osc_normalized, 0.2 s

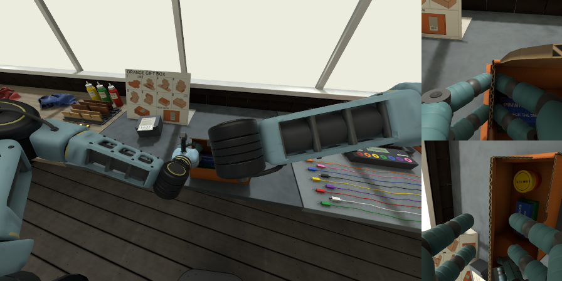R 433 -20 250, 74 -4 -67, -67 0 -75, 34, tips 19 -25 131, 19 25 131, -19 25 131, -19 -25 131. L 503 118 138, 90 -2 -44, -1 -100 2, 0, tips 19 7 129, 19 -6 130, -19 -7 130, -19 6 131. Base. Head 6 43. Camera 135 10 533, 73 7 -68, 10 -99 0

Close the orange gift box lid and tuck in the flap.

[0.000, 0.000, 0.000, 0.000, 0.000, 0.000, 0.40, 0.000, 0.000, 0.000, 0.000, 0.000, 0.000, 0.000, 0.000, 0.000, 0.000, 0.000, 0.000, 0.000, 0.000, 0.000, 0.000, 0.000, 0.000, 1.00, 0.000, 0.000, 0.000, 0.000, 0.000, 0.000, 0.000, 0.000, 0.000, 0.000, 0.000, 0.000, 0.000, 0.000, 0.000, 0.000, 0.000]
